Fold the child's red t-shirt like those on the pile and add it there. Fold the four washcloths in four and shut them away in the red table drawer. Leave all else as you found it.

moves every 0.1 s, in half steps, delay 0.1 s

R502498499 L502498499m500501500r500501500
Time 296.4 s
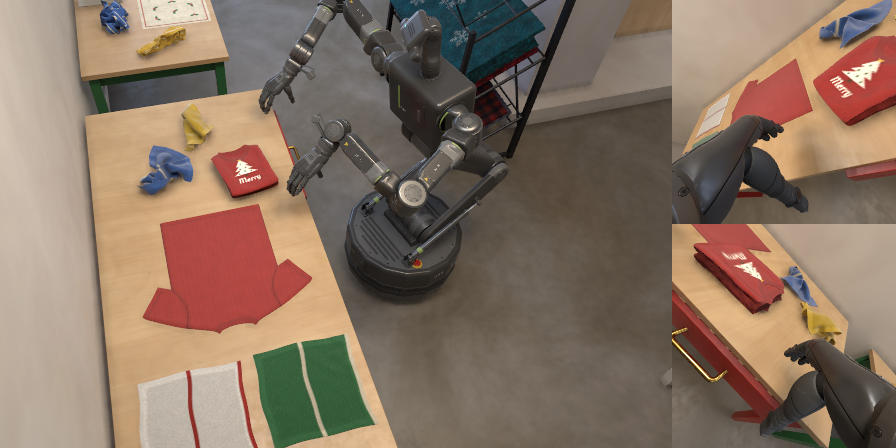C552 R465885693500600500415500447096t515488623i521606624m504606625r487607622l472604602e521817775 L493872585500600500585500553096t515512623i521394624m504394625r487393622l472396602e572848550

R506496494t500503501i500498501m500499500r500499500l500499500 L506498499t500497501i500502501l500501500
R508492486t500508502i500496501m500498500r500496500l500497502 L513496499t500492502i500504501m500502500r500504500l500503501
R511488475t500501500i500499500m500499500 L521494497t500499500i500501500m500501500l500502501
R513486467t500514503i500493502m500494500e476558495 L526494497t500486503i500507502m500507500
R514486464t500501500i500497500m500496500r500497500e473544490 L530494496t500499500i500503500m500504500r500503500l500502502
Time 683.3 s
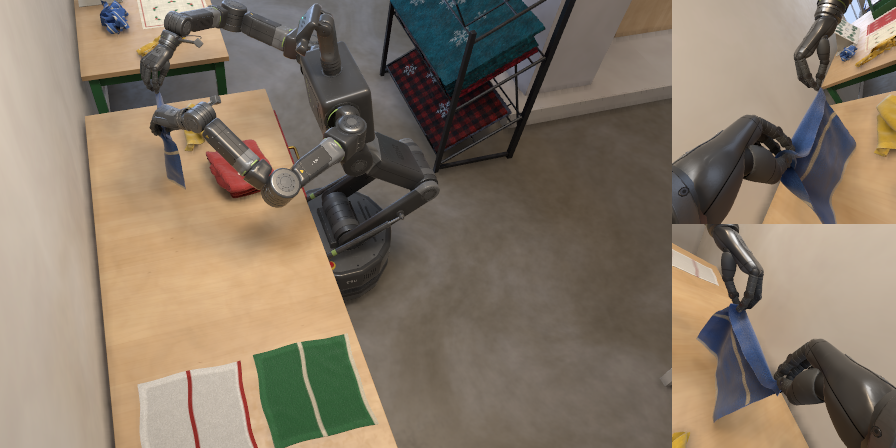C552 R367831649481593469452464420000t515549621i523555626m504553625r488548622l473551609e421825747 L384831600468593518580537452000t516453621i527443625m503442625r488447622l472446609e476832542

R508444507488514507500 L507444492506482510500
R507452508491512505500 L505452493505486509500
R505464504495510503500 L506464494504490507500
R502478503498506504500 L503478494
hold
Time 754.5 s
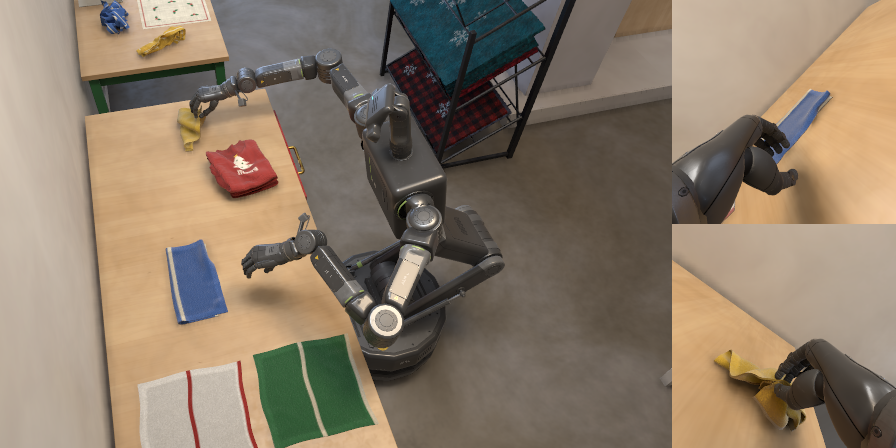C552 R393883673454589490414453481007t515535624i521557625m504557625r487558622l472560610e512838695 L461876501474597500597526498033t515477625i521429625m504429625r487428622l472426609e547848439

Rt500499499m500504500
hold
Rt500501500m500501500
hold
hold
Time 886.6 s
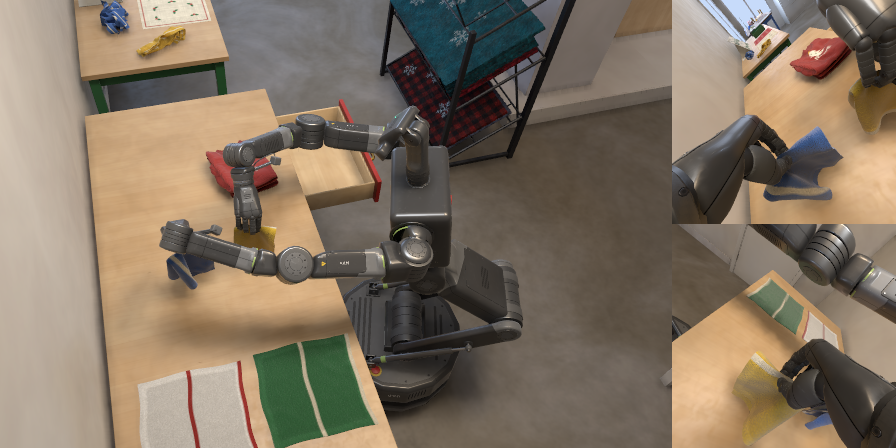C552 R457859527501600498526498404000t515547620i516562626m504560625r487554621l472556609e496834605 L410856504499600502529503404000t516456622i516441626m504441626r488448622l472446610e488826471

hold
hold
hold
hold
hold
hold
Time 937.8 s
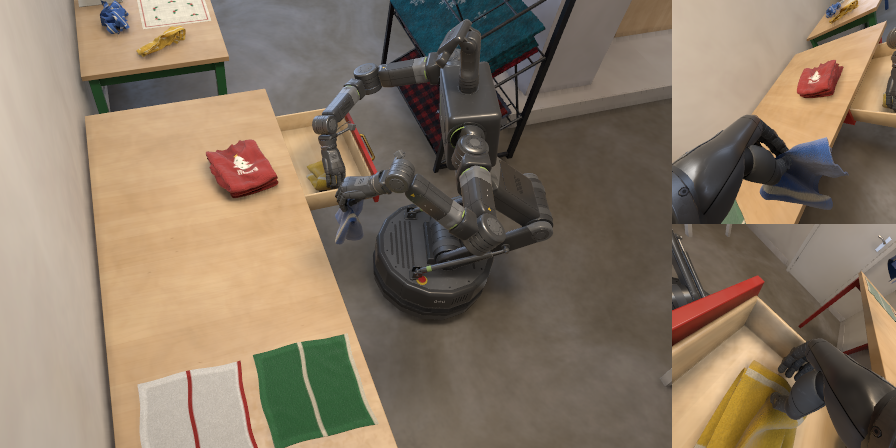C552 R521921633497600506540507409032t515523624i521571625m504571625r487572621l472574609e550868717 L527841538487599504595514471000t514456622i516441625m504441626r488447622l472446610e620834507

R499484503t500497500i500503500r500503500l500503500
R500478504495502499500
R500468507491504496500
R501460509491504496500
R499454510491504496500t500499500m500501500
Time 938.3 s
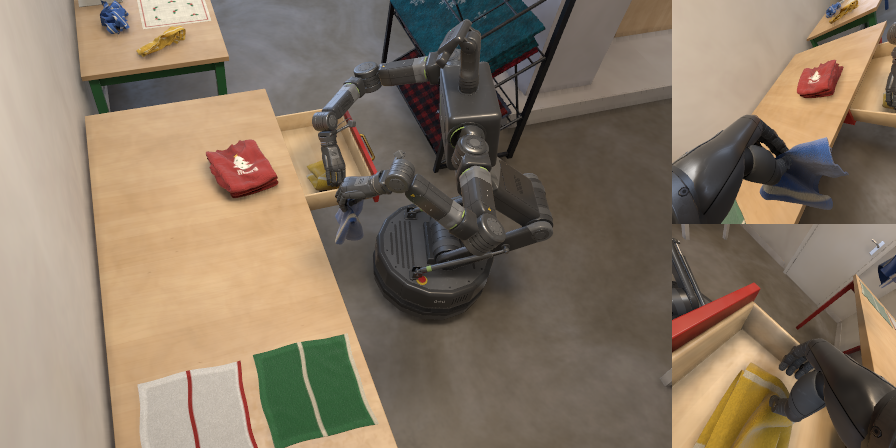C552 R521916634498600503539504408040t515519624i521575625m504575625r487575621l472577609e550867719 L527841538487599505595514471000t514456622i516441625m504441626r488447622l472446610e620834507

R497450511491504496500
R495450519490504494500
R492450526488504495500
R486454536488504495500
R482454548488504495500e508484537
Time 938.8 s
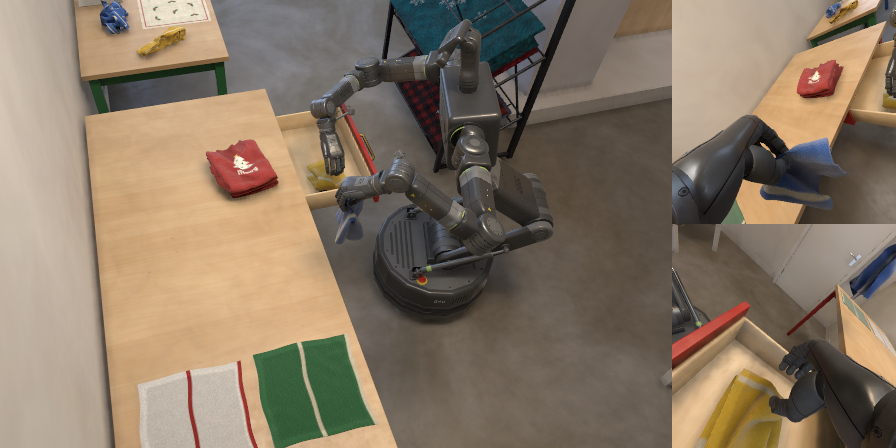C552 R519904638502600494535493407042t515519624i521575625m504576625r487575621l472577609e551864726 L527841538487599505595514471000t514456622i516441625m504441626r488447622l472446610e620834507

R474452562488504495500
R466450573488506495500
R462448582488506495500
R460448590488506495500
R467458575491504496500
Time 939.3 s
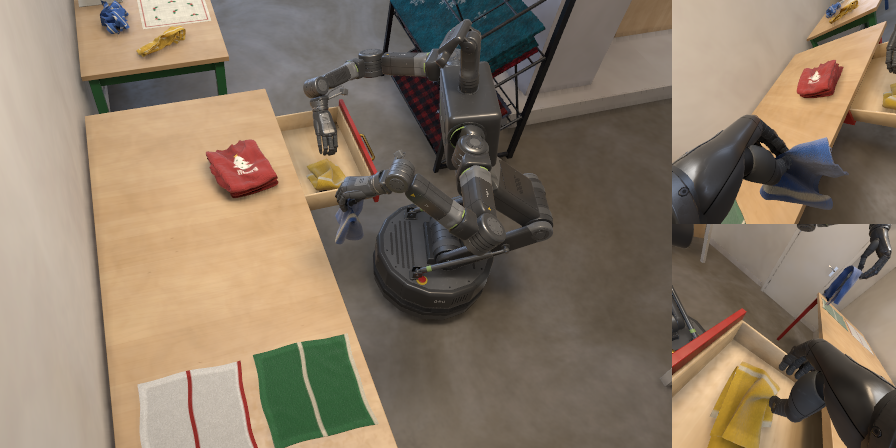C552 R513893651505599484531484406042t515519624i521575625m504576625r487575621l472577609e553861734 L527841538487599504595514471000t514456622i516441625m504441626r488447622l472446610e620834507

R483476542495502499500
hold
hold
hold
hold
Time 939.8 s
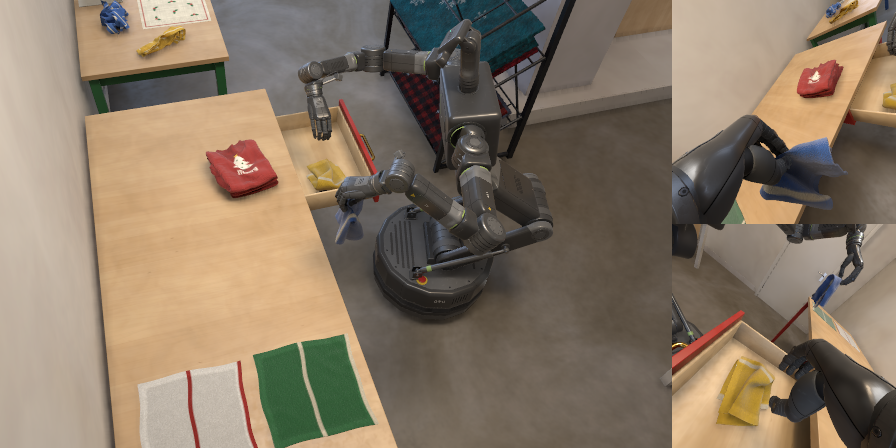C552 R508888661506598480529479407042t515518624i521575625m504576625r487575621l472577609e555860738 L527841538487599505595514471000t514456622i516441625m504441626r488447622l472446610e620834507

hold
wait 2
R501498502500506500500
R503500501500516500500
R503502501500526500500
R504502502503534501500e519498533
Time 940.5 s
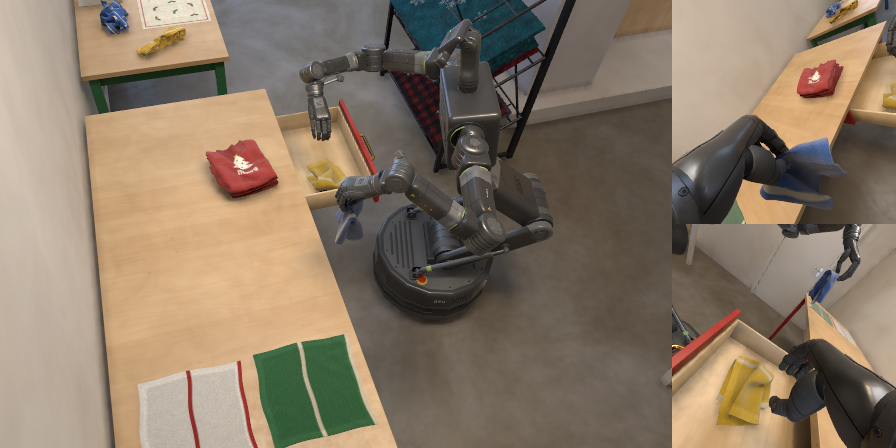C552 R508888661505598480521479404042t515518624i521575625m504576625r487575621l472577609e556860741 L527841538487599505595514471000t514456622i516441625m504441626r488447622l472446610e620834507

R504504502503538501500
R504506502502538499500
R504510502502538499500
R503512501502538499500
R504514502501538502500
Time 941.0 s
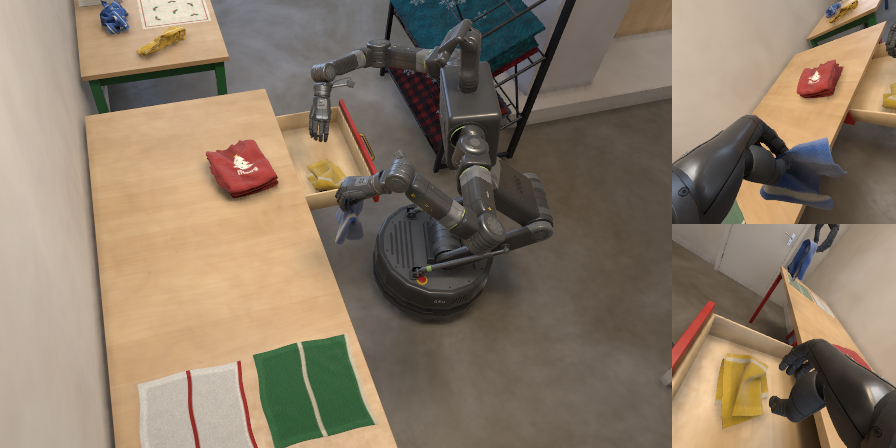C552 R508891661499598482489482402042t515518624i521575625m504576625r487575621l472577609e562860748 L527841538487599505595514471000t514456622i516441625m504441626r488447622l472446610e620834507

R505516501500538500500t500501500
R504516502502538499500m500499500e516494523
R504518502502538499500
R505520501503538501500
R505520501501538502500t500501500
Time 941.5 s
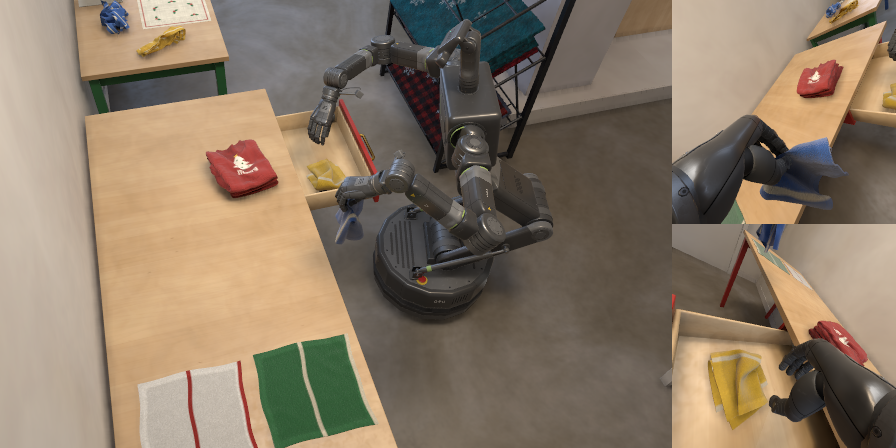C552 R509895661494599484461483409041t515519624i521575625m504575625r487575621l472577609e565860753 L527841538487599504595514471000t514456622i516441625m504441626r488447622l472446610e620834507

R504522500500538500500t500500501
R505524501502538499500
R505526501502538499500t500499500
R505526501502538499500t500500499i500499500m500499500r500499500l500499500
R505530501502538499500
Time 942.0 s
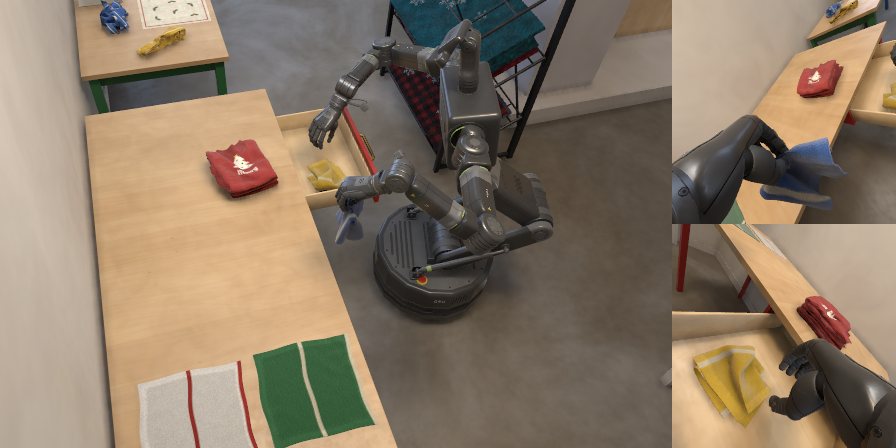C552 R510902661490599489432484428040t515519624i521575625m504574625r487575621l472577609e568864754 L527841538487599504595514471000t514456622i516441625m504441626r488447622l472446610e620834507

R505536501502538499500i499500500
R508546502502538499500t500505500i500498500m500499500
R509554504502538499500t500501500i500499500r500499500l500499500
R510556506502538499500t500502500i500498500m500499500e507540477
R507552505502536499500t500499500i500499500
